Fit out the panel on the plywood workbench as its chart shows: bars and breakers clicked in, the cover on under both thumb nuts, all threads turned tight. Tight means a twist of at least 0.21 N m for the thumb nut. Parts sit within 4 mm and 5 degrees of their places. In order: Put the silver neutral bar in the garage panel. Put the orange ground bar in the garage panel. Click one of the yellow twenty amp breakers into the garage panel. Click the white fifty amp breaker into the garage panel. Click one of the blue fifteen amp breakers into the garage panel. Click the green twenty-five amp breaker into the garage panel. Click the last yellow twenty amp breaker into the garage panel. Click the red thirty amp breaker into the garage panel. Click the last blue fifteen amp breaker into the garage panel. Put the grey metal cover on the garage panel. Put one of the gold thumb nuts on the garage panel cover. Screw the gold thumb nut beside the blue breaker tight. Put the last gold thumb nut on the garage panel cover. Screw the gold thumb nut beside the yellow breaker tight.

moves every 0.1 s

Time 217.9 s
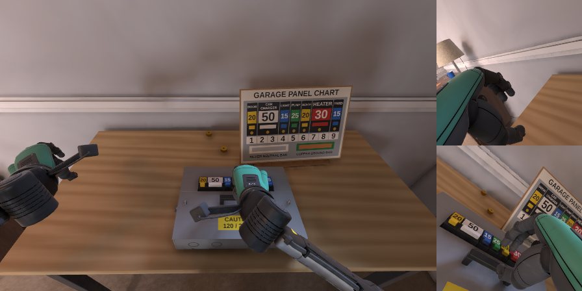C542 R511604324500595533502467595028t515525624i524568626m506568625r490540566l479539559e583599249 L400588330480584551570548448048t515485624i524422625m506422625r490460566l479461560e373561226

R500484500
R500492500
hold
hold
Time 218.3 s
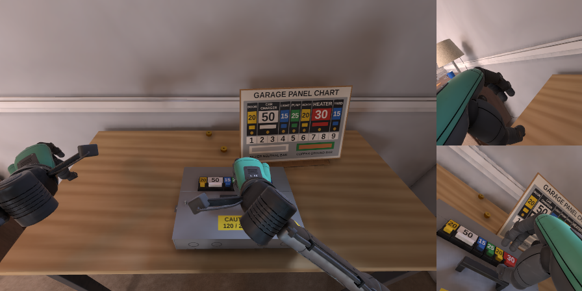C542 R511600324500595533502467595028t515525624i524568626m506568625r490540566l479539559e581599251 L400588330480584551570548448048t515485624i524422625m506422625r490460566l479461560e374561226

R500501500
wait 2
Rt500496501i499506501m500497498
Rt500485502i497518502m499484487
Rt500472501i495529500m499477469
Rt501469498i495529497m500482459
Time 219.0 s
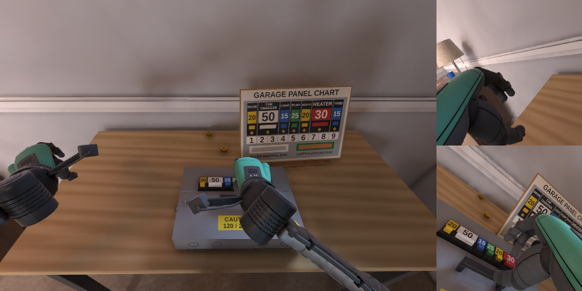C542 R511600324500595533502467595044t514510626i521587628m505551609r490540566l479539559e581600251 L400588330480584551570548448048t515485624i524422625m506422625r490460566l479461560e373561226

Rt501478497i494519496m501493467
Rm501498485
Rt500496499m501499494
Rm500500497
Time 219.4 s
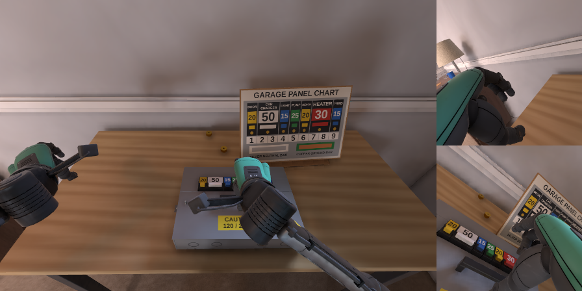C542 R511600324500595533502467595071t515488623i516606624m506543577r490540566l479539559e581600251 L400588330480584551570548448048t515485624i524422625m506422625r490460566l479461560e373561226

Rt500506501i500497501
R500501505500499499500t500511501i500492501
R499501511501497499500t500512501i500489502e502496510
R497502521502494497500t500512500i500488500
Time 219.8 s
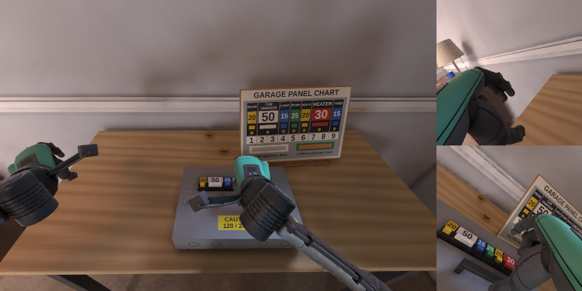C542 R511599326500594533500467594057t515499624i516597625m506544575r490540566l479539559e581599253 L400588330480584551570548448048t515485624i524422625m506422625r490460566l479461560e373561226

R496503531503492496500t499512500i499487500
R494506542503489494500t499510500i499489500
R492509550503487492500t500506500i500495500
R490513555503486491500t500501500
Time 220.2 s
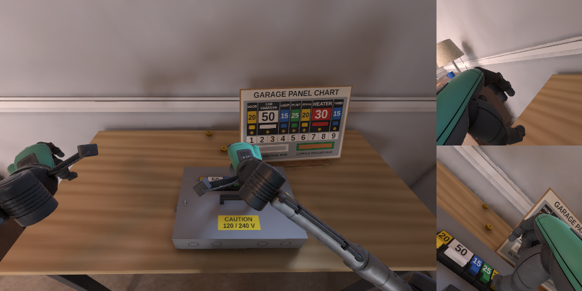C542 R509601342503593536484465592037t515511624i515584625m506544575r490540566l479539559e581596261 L400587330480584551570549448048t515485624i524422625m506422625r490460566l479461560e373561226

R490515556502486491500t501511499i501489499m500500498r500500499l500500499e492485532
R490517556500487490500t500501500i500498500m500500499r500500501l500499500e489483534
R490517556499488489500t500509499i500490499r500500499e484481536
R489519555496488489500t500496500i500504500m500500501r500500501l500500501
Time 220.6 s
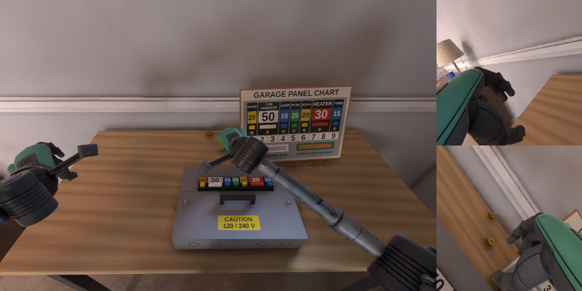C542 R505608364510592537463469587029t515516624i515577625m506544573r490540566l479539559e576590274 L400587330480584551570549448048t515485624i524422625m506422625r490460566l479461560e373561226

R490520556494489488500t500496500i500504500
R492523555492489488500
R495524553490490488500
R501523543491492491500
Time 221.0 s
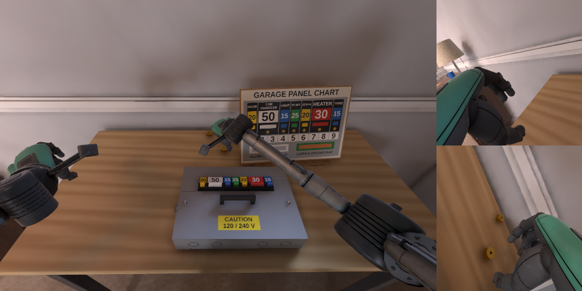C542 R503616385520594529446486583034t515513624i515581625m506544574r490540566l479539560e563579288 L400588330480584551570549448048t515485624i524422625m506422625r490460566l479461560e373561226

R504521532493495494500
R505519518497497497500
R504514508499499499500
R503509502
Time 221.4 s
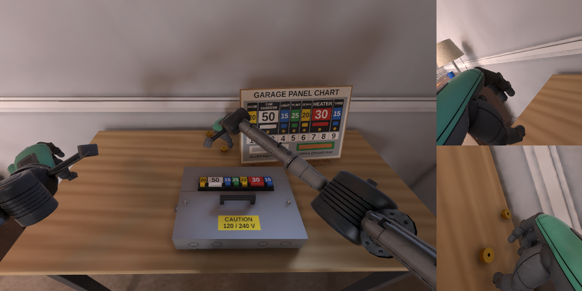C542 R504623394525594524442495581034t515513624i515581625m506544574r490540566l479539560e554573294 L400588330480584551570548448048t515485624i524422625m506422625r490460566l479461560e374561226

R501505500
hold
hold
hold
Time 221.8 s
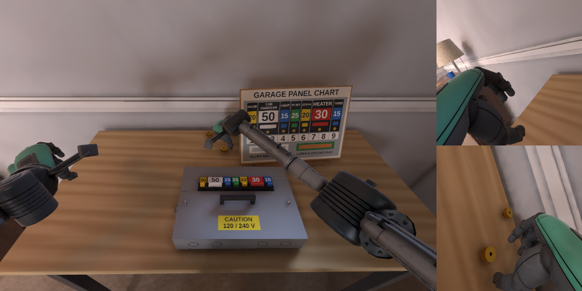C542 R504624394524594524442495581034t515513624i515581625m506544574r490540566l479539560e554574293 L400588330480584551570548448048t515485624i524422625m506422625r490460566l479461560e374561226

R497511501t500506500i500495500
R495521502501500499500
R495526501i500495500
R498522501t500504500i500496500
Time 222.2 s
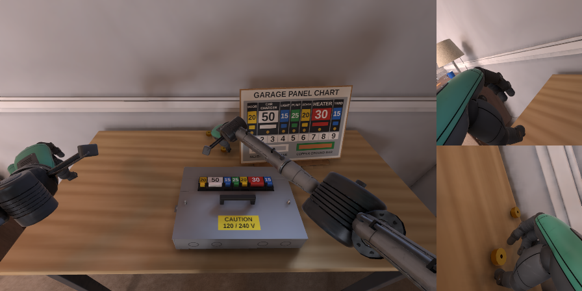C542 R503631394525594524442495581026t515518624i515576625m506544574r490540566l479539560e550574293 L400588330480584551570548448048t515485624i524422625m506422625r490460566l479461560e374561226

R500514500t500503500i500496500
Rt500503500i500496500
Rt500504500i500496500
Ri500496500
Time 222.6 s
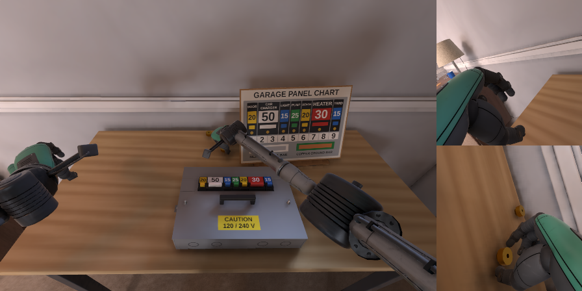C542 R503634394525594525442494581021t515522624i515572625m506544574r490540566l479539560e549574293 L400588330480584551570548448048t515485624i524422625m506422625r490460566l479461560e373561226

Rt500504500i500496500
Rt500504500i500496500
Rt500504500i500496500
Rt500504500i500496500
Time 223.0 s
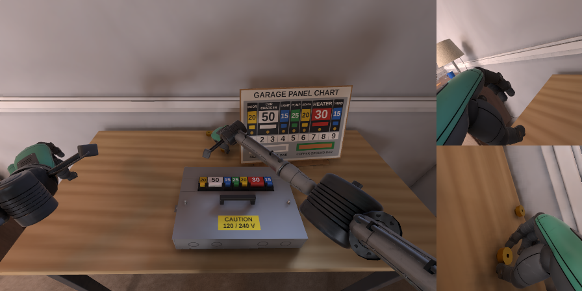C542 R503634394525594525442494581014t515527624i516567625m506544574r490540566l479539560e549574293 L400588330480584551570548448048t515485624i524422625m506422625r490460566l479461560e373561226

Rt500504500i500496500
Rt500503499i500497499r500500499
Rt501509497i501491497m500500498r500500497l500500498
Rt501515495i502485495m500500497l501500497
